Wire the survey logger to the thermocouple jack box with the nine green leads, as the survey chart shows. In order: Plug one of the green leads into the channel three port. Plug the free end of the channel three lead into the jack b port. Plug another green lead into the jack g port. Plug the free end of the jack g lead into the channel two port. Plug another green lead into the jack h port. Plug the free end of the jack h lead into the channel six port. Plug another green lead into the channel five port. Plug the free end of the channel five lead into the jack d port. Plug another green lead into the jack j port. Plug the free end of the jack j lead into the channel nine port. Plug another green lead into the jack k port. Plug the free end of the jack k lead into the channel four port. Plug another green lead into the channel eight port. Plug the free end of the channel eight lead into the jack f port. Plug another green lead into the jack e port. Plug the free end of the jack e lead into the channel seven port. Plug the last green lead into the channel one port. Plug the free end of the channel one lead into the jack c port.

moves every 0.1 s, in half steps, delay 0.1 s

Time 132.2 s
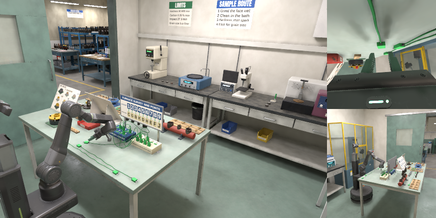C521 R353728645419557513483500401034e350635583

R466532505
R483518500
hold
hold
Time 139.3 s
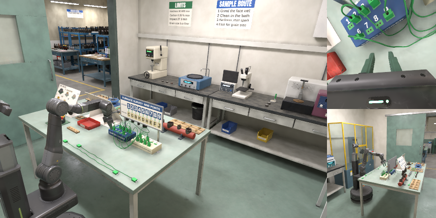C521 R395705655501595532542529414034e336627567

R440516463493532548500
R438516464493532548500
R438516461493532548500
R440516463492532546500
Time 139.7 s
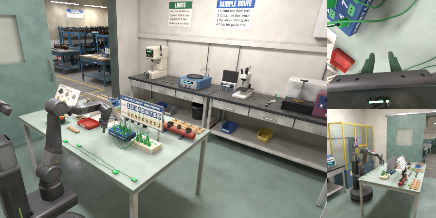C521 R382708647476592531509534406034e336626564

R440516463494532545500
R440516463495532546500
R440516460495532546500
R440516463495532546500
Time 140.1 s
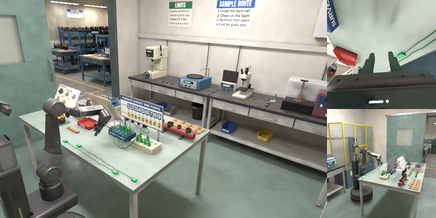C521 R369712640454582535475527407034e335625559

R438518461494532545500
R436520461492532546500
R430526460494530542500
R423534458495524534500
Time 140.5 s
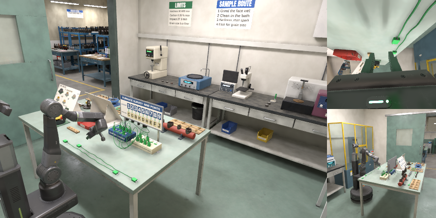C521 R355716631439565545447509415034e334624555

R431540464497514522500
R450544480498506511500
R472538493
R489518498
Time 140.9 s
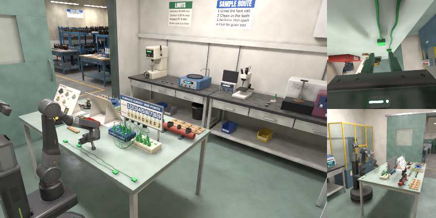C521 R342725626435557550439500421034e332623552

R497504500
hold
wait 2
R484518515
R467536530
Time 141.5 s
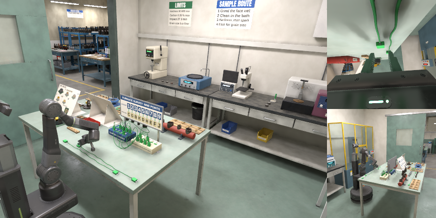C521 R342726626435557550439500421034e333623554

R466542531
R476532521
R487518510
hold
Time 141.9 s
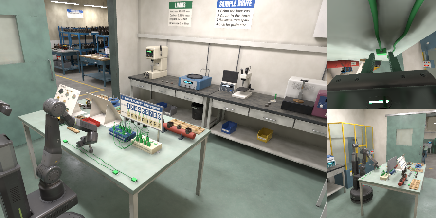C521 R336734632435557550439500421034e335625561

hold
hold
R499500498500500500466
hold
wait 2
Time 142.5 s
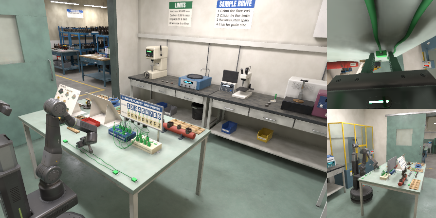C521 R335735632435557550439500421034e336625561

hold
hold
R506482498
R516452495502500499500
R536430498503494490500
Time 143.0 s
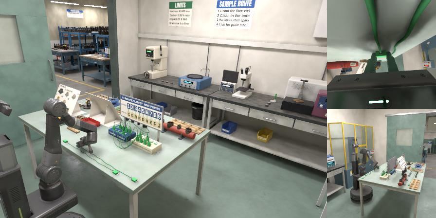C521 R335734632435557550439500421024e335625560

R560424513503484478500
R570434527505476466500
R570450533504470459500
R562464533506468455500
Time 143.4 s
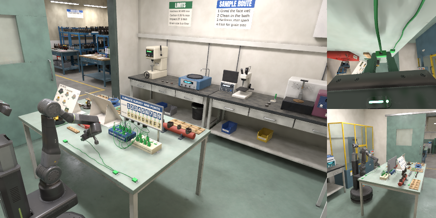C521 R347719634439566545448510415024e331623554

R561472534506468455500
R560476533506468455500
R561478534505468454500
R561478534507468452500
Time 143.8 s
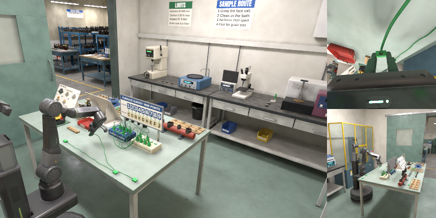C521 R360712641454582535476526407024e332624557

R561478534508468454500
R558478534506468455500
R560478533506468455500
R561478534508468454500
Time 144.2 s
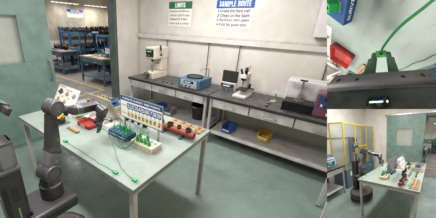C521 R373708649476592530509533406024e333625561

R561478534507468452500
R560478533505468454500
R560480533506468455500
R561482534508468454500
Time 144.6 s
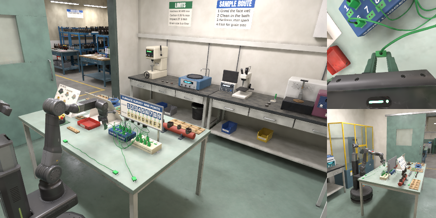C521 R386703656500595531542528414024e333625565

R562486536508468454500
R566496538508468454500
R574510542506468455500
R569532538506474461500
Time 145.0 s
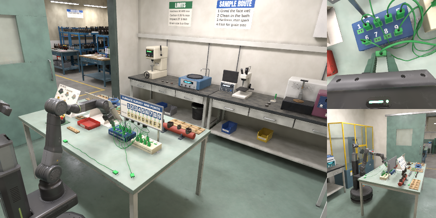C521 R400700664523589539569513429024e334627568

R551558532505484474500
R530568520503492488500
R513560508
R503538500502500499500
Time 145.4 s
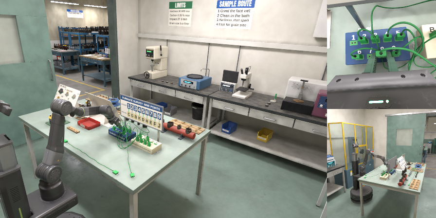C521 R412711672534583545580500439024e339630576

R500518497
hold
hold
R499498498
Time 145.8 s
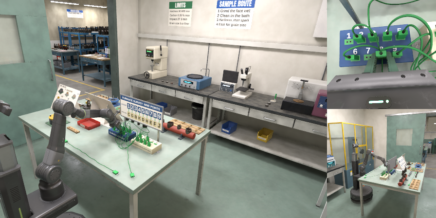C521 R412716672535582545580500439024e340631578

hold
hold
R492496489
R484496482
R478496481
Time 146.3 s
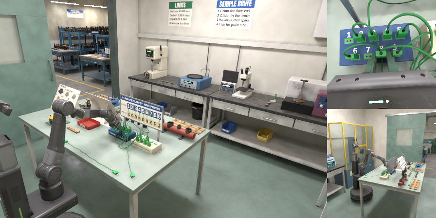C521 R411716671535582545580500439024e340631578

R479498488
R482502499
R486506508
R498510504
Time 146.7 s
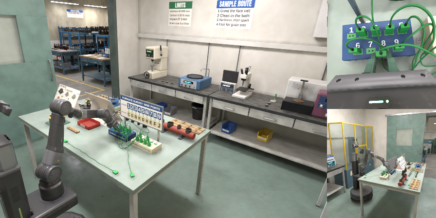C521 R407716670535582545579500439024e338629575

R512508496
R520504487
R521502482
R522502479
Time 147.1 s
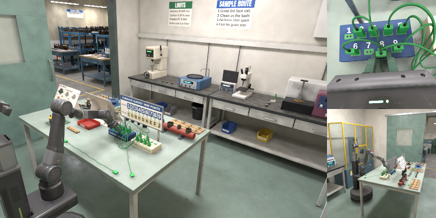C521 R410717669535582546580500440024e339630576

R520502483
R511500492
R498500501
R491498512
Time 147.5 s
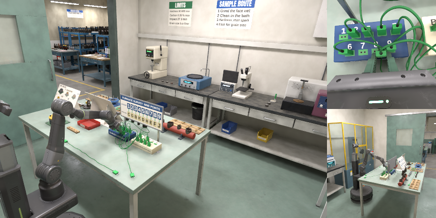C521 R413717666535582546580500439024e340630575

R489496518
R497496522
R502494523
R504496515
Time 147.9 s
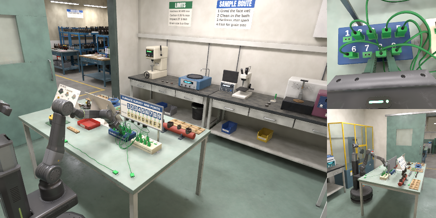C521 R412717671535582545579500439024e340630577

hold
hold
hold
R493494488
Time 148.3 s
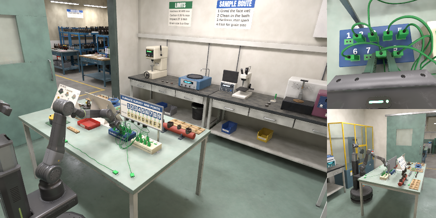C521 R412717672535582545579500439024e340631579

R485490476
R480488473
R481490474
R480490477
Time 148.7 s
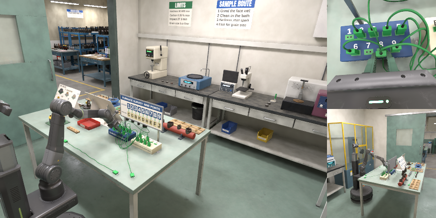C521 R409715668535582546580500439024e338629575

R478490481
R476494495
R477502510
R488512517
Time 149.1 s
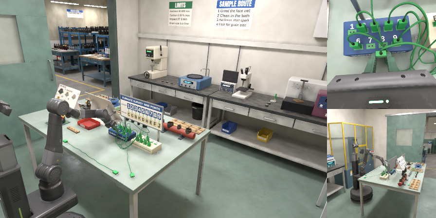C521 R404714666535582545579500439024e335627571

R502518519
R515516516
R521510512
R523504500
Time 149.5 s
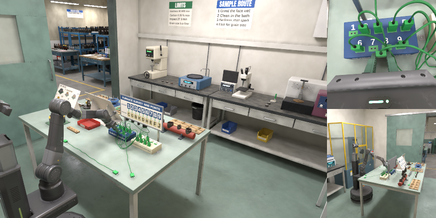C521 R405717670535582545580500439024e337629575

R524500489
R526500481
R524500479
R518500484
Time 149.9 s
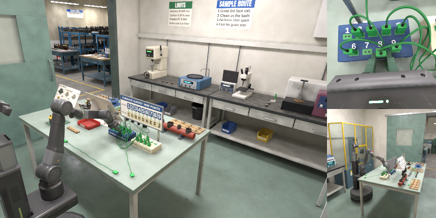C521 R411717668535582546580500439024e339630576

R510500493
R496498505
R489498518
R494496525
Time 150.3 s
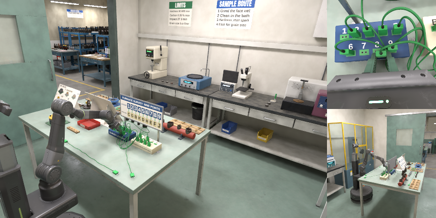C521 R412717668535582545580500439024e340630575

R504494525
R504494515
R501496504
hold
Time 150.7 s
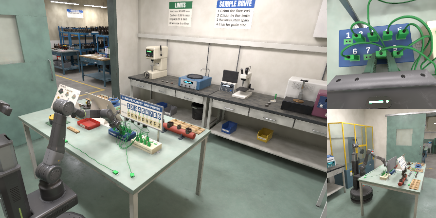C521 R412717672535582545579500439024e340631579

R499498498
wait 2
R498500497
R498506497
R499512498
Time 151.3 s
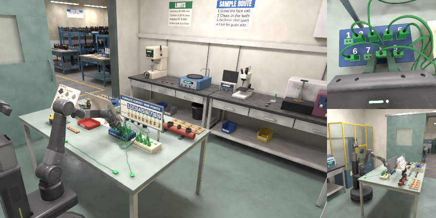C521 R412717672535582545580500439024e340631579

R500518497
R499524498
R499528498
R500528500
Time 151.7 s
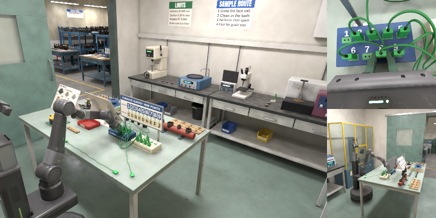C521 R412720672535581546580500439024e341631579

R500526500
R499516498
R499508498
R499498498
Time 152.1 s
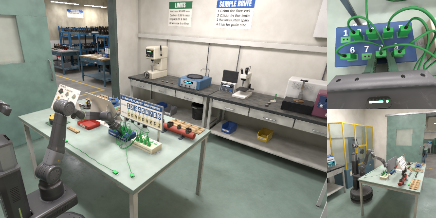C521 R412721672535581547580500439024e341632580

R499496498
hold
hold
R499496498500500500510
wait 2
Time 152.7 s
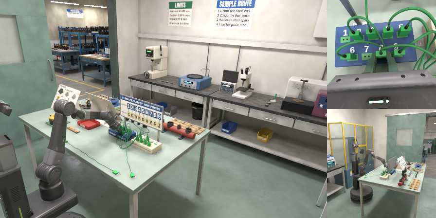C521 R412721672535582545580500439024e341632580

hold
hold
hold
R495482494
R488452484
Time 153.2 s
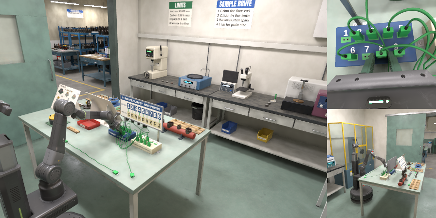C521 R412721672535582545580500439034e341632580

R481420472
R478396461496498501500
R482388449490496503500
R490394433482492503500
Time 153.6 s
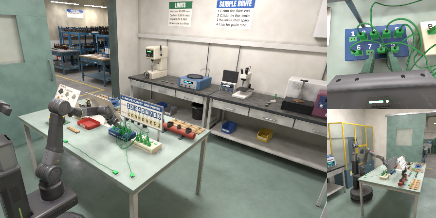C521 R409706667534583545580499440034e336627571

R505408414472486503500
R522426396464482505500
R538450384458480507500
R550474377453480508500
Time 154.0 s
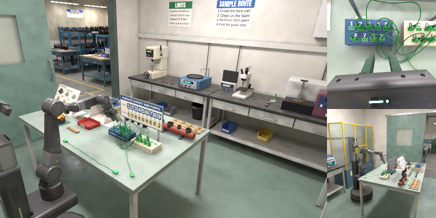C521 R409686650529590532585491448034e333624561

R558490374452478509500
R561498374452478509500
R561502372450478507500
R561502372450478507500
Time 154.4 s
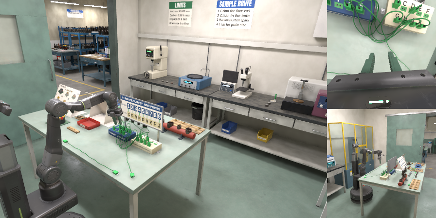C521 R421682624520598504593482467034e339625561

R561500372450478507500
R561500372450478507500
R562502373450478507500
R562502373449476506500
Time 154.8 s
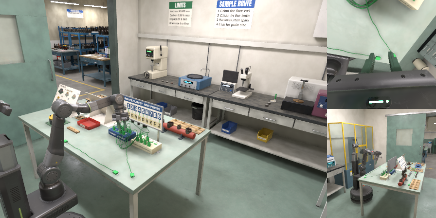C521 R434682597517595473597480490034e346627563

R562508373449476506500
R559520376450478507500
R553542385450478507500
R545568404452478506500
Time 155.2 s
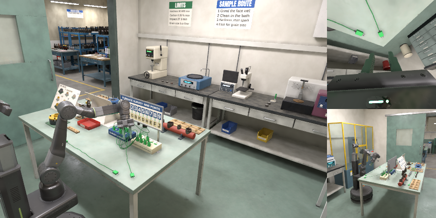C521 R447684570519581445598486513034e354629562

R533592428459480506500
R523612450466484505500
R512618469475488504500
R504612485484492502500
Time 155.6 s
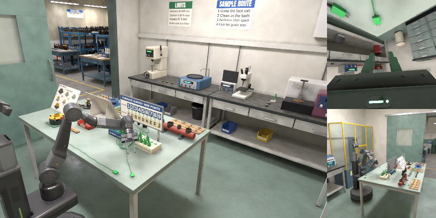C521 R454702554524563426596497529034e362633564

R501594492493496500500
R499576496497498500500
R498550497
R499522498
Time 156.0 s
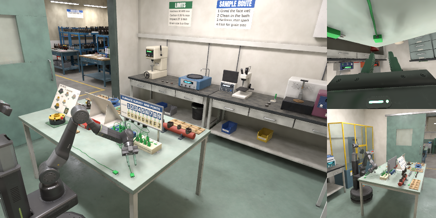C521 R455723552527557422595500532034e371638568

hold
hold
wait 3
R494498499
hold
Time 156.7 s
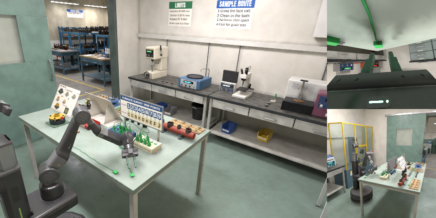C521 R456726552527557422595500533034e372639569

R497496500
hold
hold
R498518481500498500500
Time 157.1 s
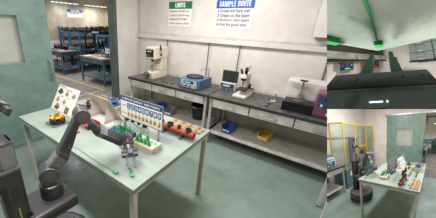C521 R455726552527557422595500533034e372639569

R498538464500496500500
R501542464
R502532476
R502518486
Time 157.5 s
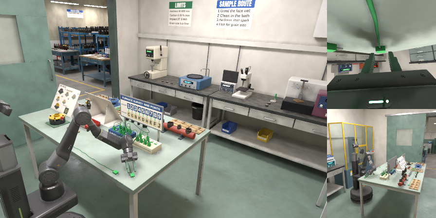C521 R455732547528557423594500534034e374640567

hold
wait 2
R497498500500500500466
hold
hold
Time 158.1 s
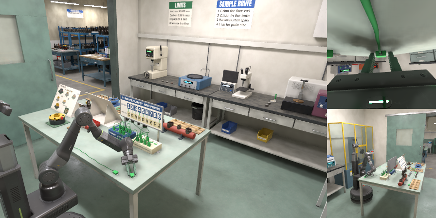C521 R456735545528557423594500534034e376641567

hold
hold
hold
R496482505
R495454514
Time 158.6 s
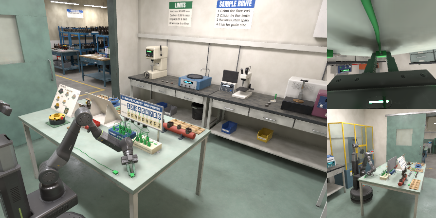C521 R456735545528557423594500534024e376641567

R501430534506502498500
R510420557513506498500
R522422576524512495500
R529432586535518494500
